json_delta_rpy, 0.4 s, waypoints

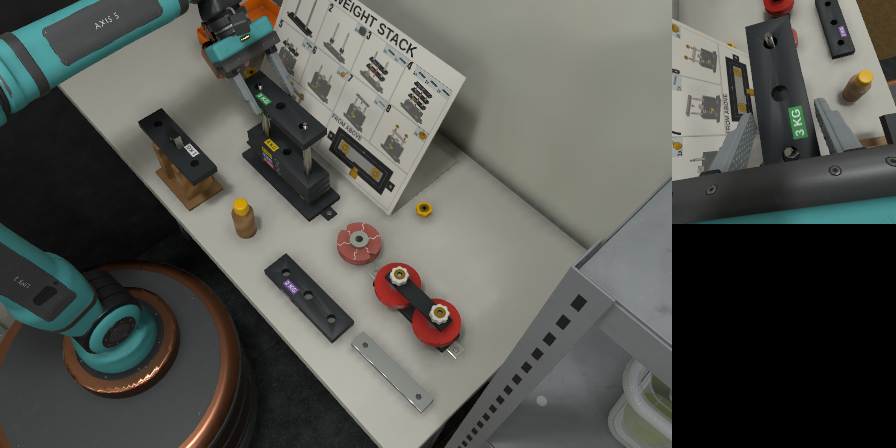R 426 -259 205, -26 -61 -74, -92 40 0, 62. Camera -195 -677 1001, 47 22 -85, 43 -91 0

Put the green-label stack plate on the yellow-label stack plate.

{"arm": {"position": {"x": 3.2, "y": 6.3, "z": 0.6}, "rotation": {"roll": -3.6, "pitch": 1.6, "yaw": -0.1}}}
